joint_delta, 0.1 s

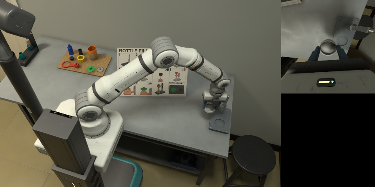R joints 59 48 85 1 47 -75, 375 -531 141, 0 1 -100, 25 -97 -1, 57. Torso joints 579. Base. Camera -490 -409 1246, 59 19 -78, 31 -95 1

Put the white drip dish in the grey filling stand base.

R526567372495558487494 B500500500
